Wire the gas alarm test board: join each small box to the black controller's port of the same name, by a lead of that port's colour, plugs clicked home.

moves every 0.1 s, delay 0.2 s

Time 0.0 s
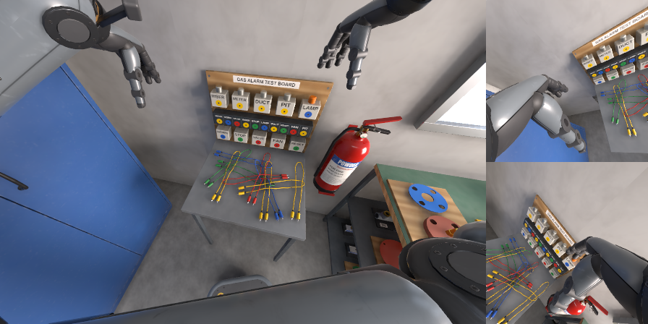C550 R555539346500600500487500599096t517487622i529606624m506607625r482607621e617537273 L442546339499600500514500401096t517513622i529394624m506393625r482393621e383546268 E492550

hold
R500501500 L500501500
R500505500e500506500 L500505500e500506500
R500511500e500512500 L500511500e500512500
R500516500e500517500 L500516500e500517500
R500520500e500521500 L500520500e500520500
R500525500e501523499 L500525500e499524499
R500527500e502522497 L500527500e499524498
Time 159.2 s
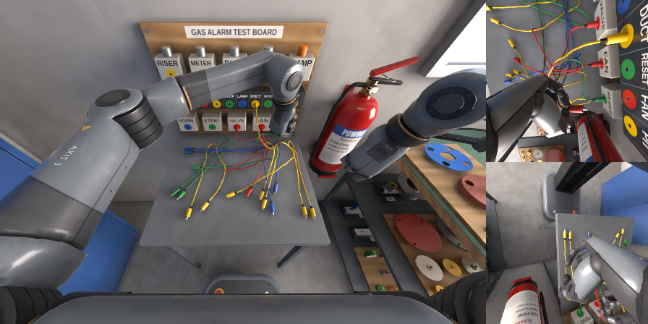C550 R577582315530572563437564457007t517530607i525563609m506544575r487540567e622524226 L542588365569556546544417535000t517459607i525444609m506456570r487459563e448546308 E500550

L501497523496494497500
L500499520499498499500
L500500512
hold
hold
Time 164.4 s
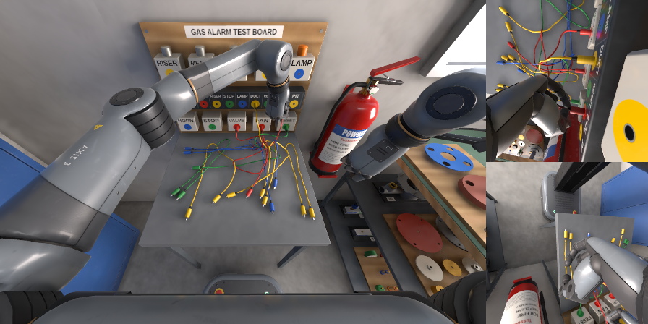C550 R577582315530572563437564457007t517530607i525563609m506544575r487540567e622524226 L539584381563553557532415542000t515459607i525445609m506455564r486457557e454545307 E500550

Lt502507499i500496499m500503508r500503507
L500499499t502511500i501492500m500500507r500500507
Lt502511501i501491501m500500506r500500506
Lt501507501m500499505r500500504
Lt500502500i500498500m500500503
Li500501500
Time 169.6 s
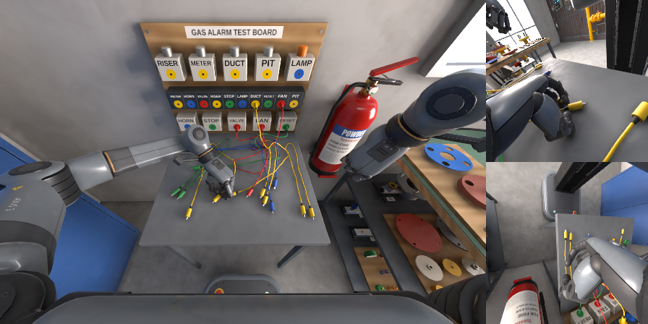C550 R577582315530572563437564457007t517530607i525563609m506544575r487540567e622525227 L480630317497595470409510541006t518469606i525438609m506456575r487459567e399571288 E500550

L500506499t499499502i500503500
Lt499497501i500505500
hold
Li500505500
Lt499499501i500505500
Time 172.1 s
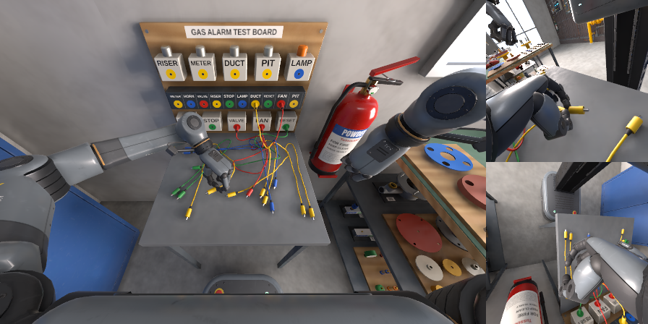C550 R577582315530572563437564457007t517530607i525563609m506544575r487540567e622525226 L480617316498596473411510544000t516463607i524449609m506455563r486458557e397565287 E500550

L499476517522520492500
L499478520524522492500
L499481521524523492500
L499482521525525493500
L498484521525525494500
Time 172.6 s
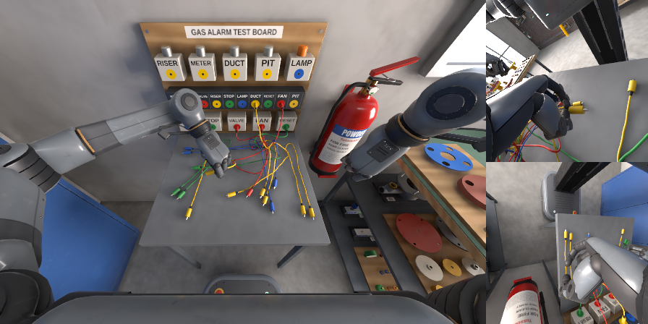C550 R577582315530572563437564457007t517530607i525563609m506544575r487540567e622525226 L480604327510599513434497575000t516463607i524449609m506455563r486458557e396559288 E500550

L498486522524526495500
L498487522523526497500
L498487523523527498500
L498489524523527499500
L498489525523527500500
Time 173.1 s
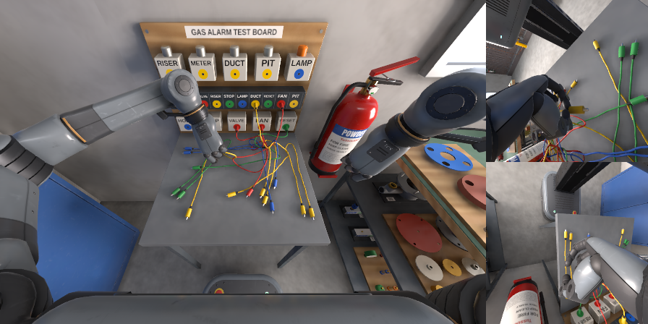C550 R577582315530572563437564457007t517530607i525563609m506544575r487540567e622525226 L480596341533583546475461589000t516464607i524449609m506455563r486458557e395555288 E500550

L498489526523528501500
L499490528521528502500
L499491530521528503500
L499492531519525504500t502493497i499508495
L499493531516522505500t502491497i499509494
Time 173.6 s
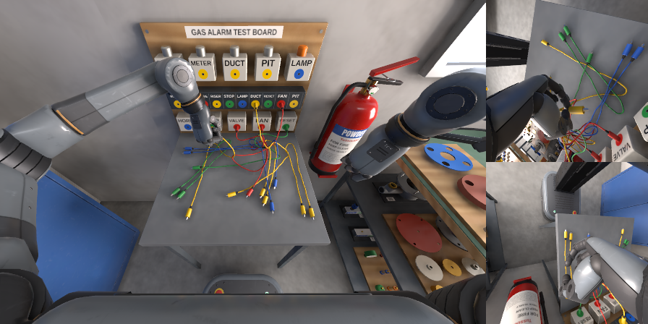C550 R577582315530572563437564457007t517530607i525563609m506544575r487540567e622525226 L480589356558562553519427565000t516464607i524449609m506455563r486458557e397553290 E500550

L499495531511515504500t503490496i499511493
L500497530506507502500t503488495i499512492
L500499527503503500500t503490496i499511493
L500500520t503494498i500507496
L500501511t503497499i500504497m500500502r500500501
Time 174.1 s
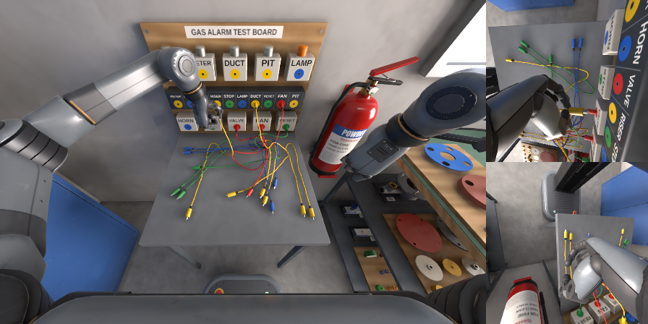C550 R577582315530572563437564457007t517530607i525563609m506544575r487540567e622525226 L480587372567556548537418544000t515463607i524450609m506455563r486458557e403552295 E500550

Lm500501503r500501502
Lm500501504r500501503
Li500505497
Lm500500502r500500502
L501501503499498499500
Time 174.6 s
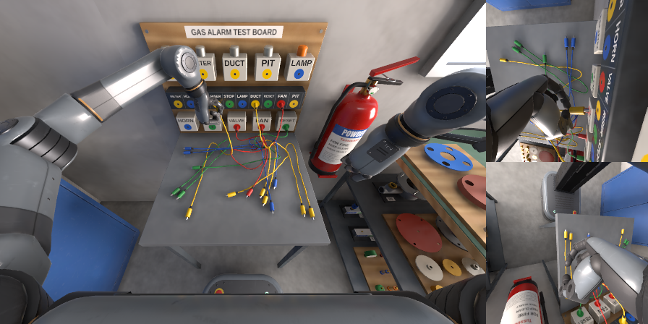C550 R577582315530572563437564457007t517530607i525563609m506544575r487540567e622525227 L480587375567556548536418544000t516464607i524449609m506456567r487459559e405552296 E500550

L502502506498495498500
L503502505498495498500
hold
hold
L499499500
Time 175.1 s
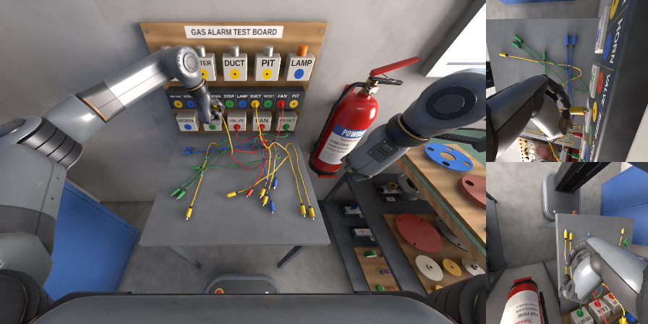C550 R577582315530572563437564457007t517530607i525563609m506544575r487540567e622525226 L481588377566556551532418548000t516464607i524449609m506456568r487458560e407553297 E500550

hold
L499500501501502501500
L499499502501504501500
L499499503501503501500
L499499505
L500500505
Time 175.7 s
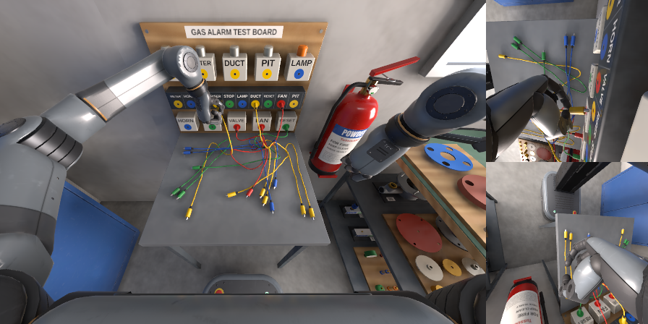C550 R577582315530572563437564457007t517530607i525563609m506544575r487540567e622525226 L480587378567556549534418546000t516464607i524449609m506456568r487458560e407552297 E500550

L500499503
L498499502501499500500
L496498501
L495497500502498500500m500500501
L495496501503497500500
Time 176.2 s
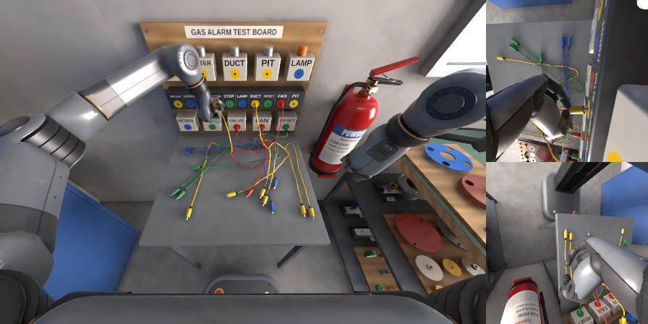C550 R577582315530572563437564457007t517530607i525563609m506544575r487540567e622525227 L480587380567556550535418545000t516464608i524449609m506456568r487458560e407552298 E500550

L494496501503497501500r500501501
L493496501503497501500m500500501
L493495501503498500500t502495498r500501502
L493495502503498500500m500500501
Lt502494497i499506497
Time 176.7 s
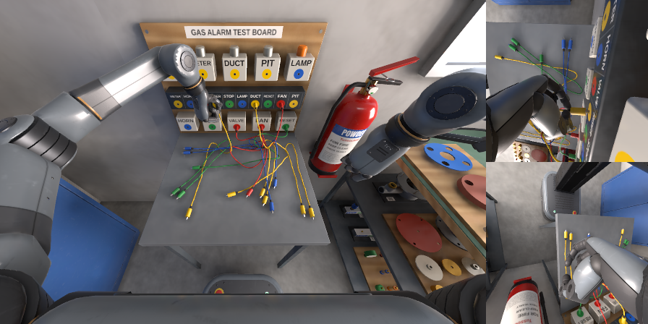C550 R577582315530572563437564457007t517530607i525563609m506544575r487540567e622525227 L477585379564554555534416543000t516464608i524449609m506456569r487459561e404551296 E500550

L498498502i499507496r500499500
Lt502493497r500499499
L499499502
Lt503492496i500508495m500500499r500500499
L499500503
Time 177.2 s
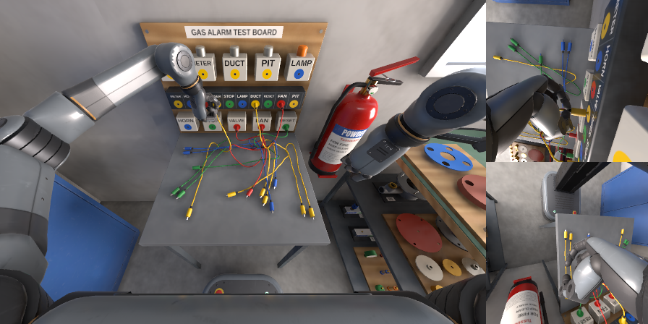C550 R577582315530572563437564457007t517530607i525563609m506544575r487540567e622525227 L476584379563553557533415542000t516464608i524449609m506456570r487459562e403551295 E500550

L499500505t503491495i499509494m500500498r500500499
L499500506
L500499507t503490495i499510494r500500499
L499498509
L499498510t504489494i499512493m500500499r500499498
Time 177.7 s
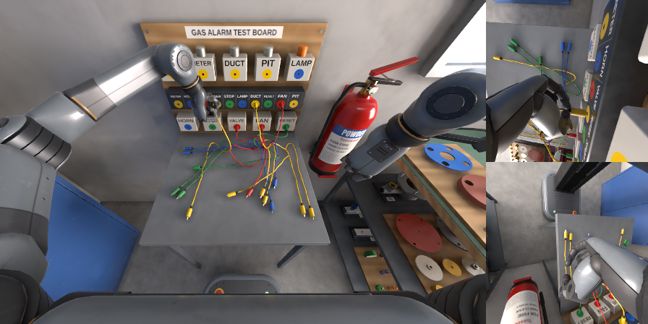C550 R577582315530572563437564457007t517530607i525563609m506544575r487540567e622525227 L476584380563553557533415542000t515463608i524449609m506456568r487459561e404551296 E500550

L500499508
L501498508t504488494i499513492m500500498
L502499508
L502500508t504487493i499514491r500500499
L501500506
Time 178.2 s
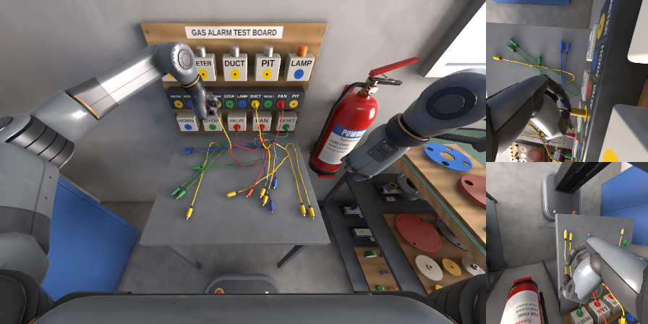C550 R577582315530572563437564457007t517530607i525563609m506544575r487540567e622525227 L476584381563553557533416542000t515463608i524449609m506456566r487458559e405551297 E500550

L500499502t504486492i499515490m500499499r500500499
L499499500
L499499498
hold
hold
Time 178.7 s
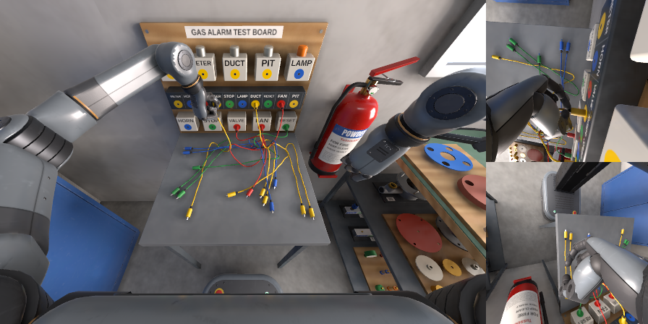C550 R577582315530572563437564457007t517530607i525563609m506544575r487540567e622525226 L476584380563553557533415542000t515463608i524449609m506455565r487458558e404551295 E500550

R488498502500497499500t500496500i500505500 Lm500500499r500499499
R476497506501493497500t500495500 Lt504492495i500507494m500501502r500501502
R468500508503485494500t500495500 L500499499t503502499i501495498m500500506r500501505
R464504508504477491500i500502500 Lt502507500i501489500m500502509r500503508
R462507508504472489500 L497497496t502508500i501488500m500501508r500502507
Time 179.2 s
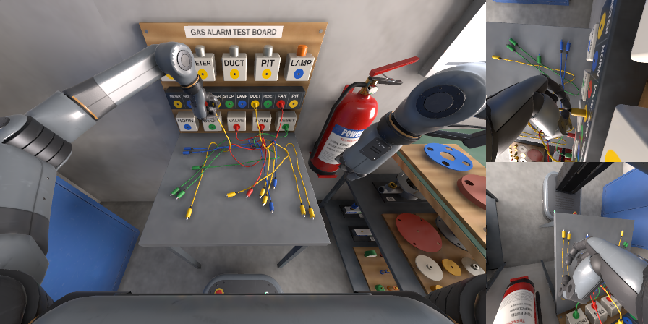C550 R570581317527570566443567452012t517526607i526567609m506544575r487540567e623525235 L476584380563553557533415542000t515463608i524449609m506456565r487458558e404551295 E500550

R461509509505470488500 L494496493m500500505r500501505
R462510509505468488500 L492494487t500502500i500497500
R464509509504468488500e489503541 L489492480
R465509509505467487500e486502540 L486490470
R466509509505467487500e484502537 L483489462500498501500
